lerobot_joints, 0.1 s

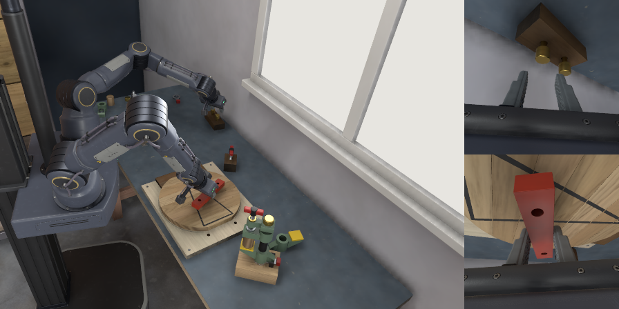R joints 14 40 8 118 13 -1 113, 486 -152 84, 40 35 -85, -66 75 0, 30. L joints 40 69 58 77 -118 73 -88, 652 384 102, 39 47 -79, -77 64 0, 38. Torso joints 583. Base. Camera 229 -1083 1020, 26 74 -61, 96 -27 9
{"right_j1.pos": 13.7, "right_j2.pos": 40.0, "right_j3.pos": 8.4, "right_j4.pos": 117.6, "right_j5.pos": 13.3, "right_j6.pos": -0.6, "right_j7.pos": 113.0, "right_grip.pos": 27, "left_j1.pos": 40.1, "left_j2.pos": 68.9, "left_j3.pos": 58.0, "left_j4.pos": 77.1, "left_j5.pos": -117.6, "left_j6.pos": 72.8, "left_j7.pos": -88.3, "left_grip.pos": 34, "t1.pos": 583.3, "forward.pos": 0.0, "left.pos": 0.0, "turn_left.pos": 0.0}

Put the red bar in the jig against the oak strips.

{"right_j1.pos": 20.1, "right_j2.pos": 38.3, "right_j3.pos": 8.8, "right_j4.pos": 116.2, "right_j5.pos": 15.2, "right_j6.pos": -0.7, "right_j7.pos": 113.5, "right_grip.pos": 0, "left_j1.pos": 40.1, "left_j2.pos": 69.0, "left_j3.pos": 58.0, "left_j4.pos": 77.1, "left_j5.pos": -117.6, "left_j6.pos": 72.8, "left_j7.pos": -88.3, "left_grip.pos": 34, "t1.pos": 583.4, "forward.pos": 0.1, "left.pos": 0.0, "turn_left.pos": 0.0}
